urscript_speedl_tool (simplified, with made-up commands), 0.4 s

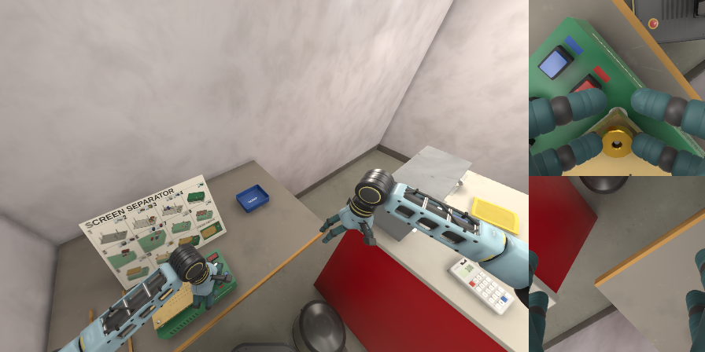R 257 521 283, 0 100 0, -100 0 0, 112, tips 19 -66 131, 19 66 131, -19 66 131, -19 -66 131. L -171 680 174, 10 100 -1, -11 1 -99, 14, tips 19 16 107, 19 -14 107, -19 -17 108, -19 18 108. Base. Head 0 43. Camera 776, 0 68 73, 100 0 0

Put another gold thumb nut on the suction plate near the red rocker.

right: speedl(in_tool([0.000, 0.000, 0.000, 0.00, 0.00, 0.00]), a=5)
right: rq_move(0)
right: set_thumb([0.000, 0.000, 0.000])
right: set_index([0.000, 0.000, 0.000])
right: set_middle([0.000, 0.000, 0.000])
right: set_ring([0.000, 0.000, 0.000])
left: speedl(in_tool([-0.013, 0.035, 0.000, -0.19, -0.02, 1.87]), a=5)
left: rq_move(223)
left: set_thumb([0.000, 0.000, 0.000])
left: set_index([0.000, 0.000, 0.000])
left: set_middle([0.000, 0.000, 0.000])
left: set_ring([0.000, 0.000, 0.000])
set_base([0.000, 0.000, 0.000])
set_head([0.00, 0.00])
